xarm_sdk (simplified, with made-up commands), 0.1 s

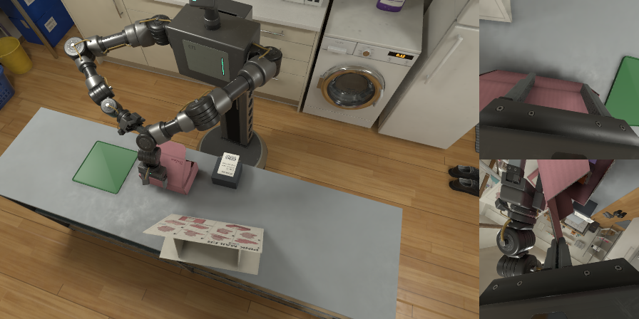R 501 -107 222, 16 95 -28, -74 -8 -67, 2. L 640 -42 77, 20 -8 -98, 8 -99 10, 89. Base. Camera 949 548 1261, -42 -21 -88, -41 91 -2
right.set_servo_cartesian([500.8, -107.4, 221.8, -112.5, 43.4, -25.2])
right.set_gripper_position(17)
left.set_servo_cartesian([640.5, -42.4, 77.2, 174.3, -11.2, 6.0])
left.set_gripper_position(687)
base.move(0.0, 0.0, 0.0)

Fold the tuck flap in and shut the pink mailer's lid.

right.set_servo_cartesian([501.9, -108.3, 220.9, -112.4, 43.6, -25.4])
right.set_gripper_position(0)
left.set_servo_cartesian([638.9, -42.6, 75.0, 174.7, -10.9, 5.5])
